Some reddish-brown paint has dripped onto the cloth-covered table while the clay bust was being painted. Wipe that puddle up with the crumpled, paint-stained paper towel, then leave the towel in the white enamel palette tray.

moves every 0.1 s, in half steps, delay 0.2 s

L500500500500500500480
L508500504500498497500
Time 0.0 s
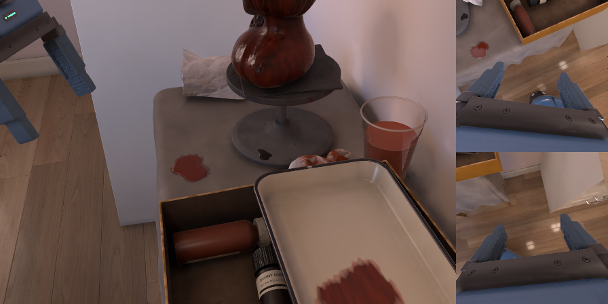C535 R416569268549587495508490401094e315548289 L444584381541590483458502409094e344555384

L517500509501496494500
L538504519501490489500
L561508529502484483500
L579510537503482478500
L594510543502478473500
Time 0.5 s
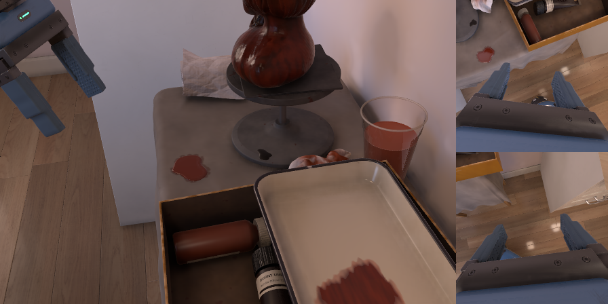C535 R416569268549587495508490401094e315548289 L449584384546588486461505408074e345555385

L601510548501476469500
L602508550500476467500
L594506546498480468500
L582506540498482471500
L562504531500486477500
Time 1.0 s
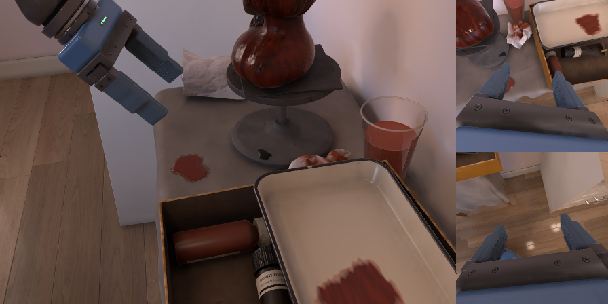C535 R416569268549587495508490401094e315548289 L477588397570572499485513402074e356554386

L540502519501492484500
L520500510499496493500
hold
L501498502
hold
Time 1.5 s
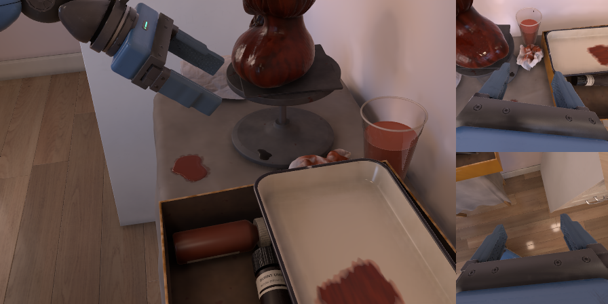C535 R416569268549587495508490401094e315548289 L489589403579561505496514401074e363553387

L500500500
R500502500 L499504498
R500514500e500514500 L499514498e497516500
R500528500e500532500 L500528500e497532500
R500540500e500542500 L500540500e500542500
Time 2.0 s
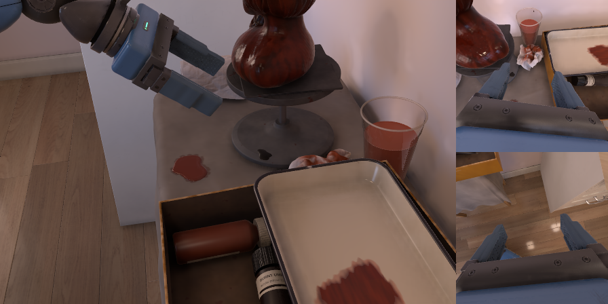C535 R416570268549587495508490401094e315548289 L489589403579561505496514401074e364553387

R500548500e497544500 L500548500e500542500
R500552500e496542501 L500552500e500542500
R500544500e498542501 L500544500e500540500
R498538501e500540500 L500538500e500540500
R497538500e500540500 L500536500e500540500
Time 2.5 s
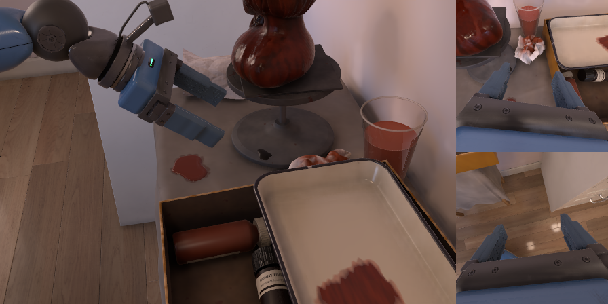C535 R416582268549587495508490401094e315558289 L489602403579561505496514401074e364563387

R499540498e500540500 L500540500e500540500
R500538500e500540500 L500538500e497540500
R500538500e500540500 L498538501e497540500
R500538500e500540500 L498538501e497540500
R500538500e500540500 L500538500e500540500
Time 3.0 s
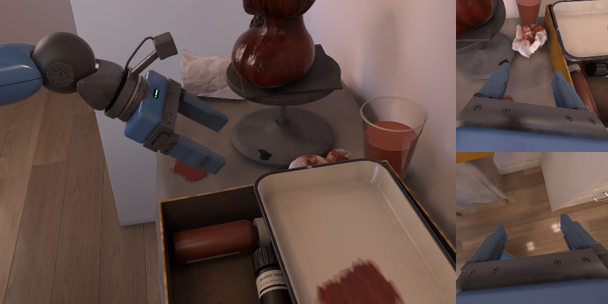C535 R416593268549587495508490401094e314569289 L489613403579560505496514401074e364574387

R500532500e503540500 L500532500e500540500
R500520500e504532499 L500520500e500534500
hold
hold
hold
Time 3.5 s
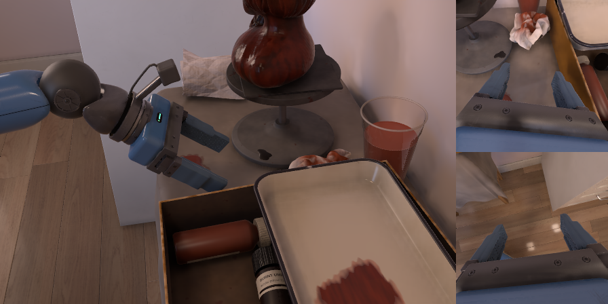C535 R416602268549587495508490401094e315580289 L489621403579561505496514401074e364585387

hold
hold
L514502502
L531502504
L556504507499500498500
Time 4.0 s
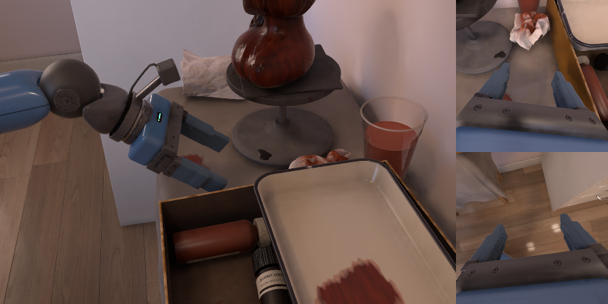C535 R416601268549587495508490401094e315580289 L490621403579561505496514401074e364585387

L576508509
L580514509
L575520508
L566522507
L556520504
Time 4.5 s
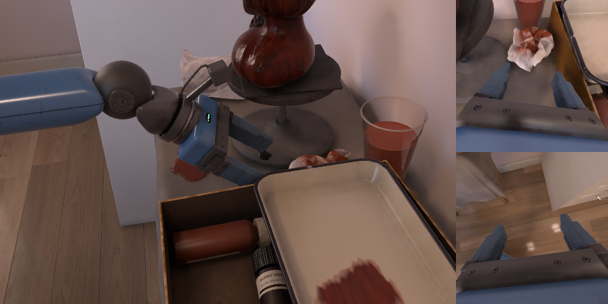C535 R416601268549587495508490401094e315580289 L508624405580560505496513401074e380580390

L545518503
L534514504
L522508503
L514504502500498500500
hold
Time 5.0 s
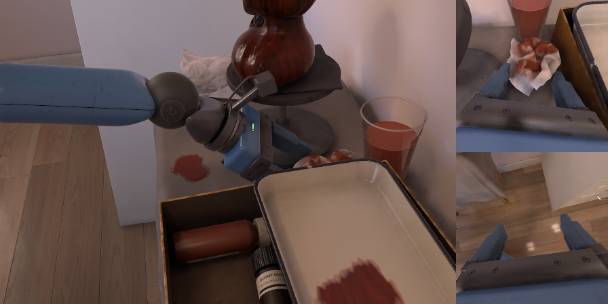C535 R416601268549587495508490401094e315580289 L520629406580560505496513401074e398569392

hold
hold
hold
L500500500500500500490
L500500500500500500490
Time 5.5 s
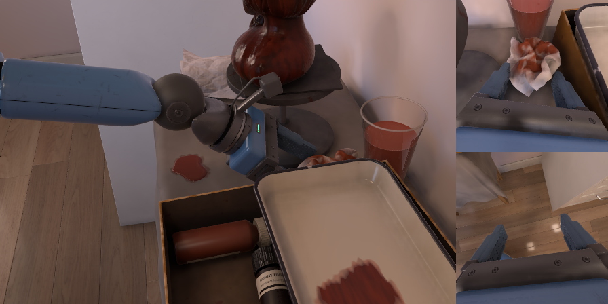C535 R416601268549587495508490401094e315580289 L522629407580560506497513401074e401567393

L500500500500500500490
hold
hold
L500498500500500500490
L500498500500500500490
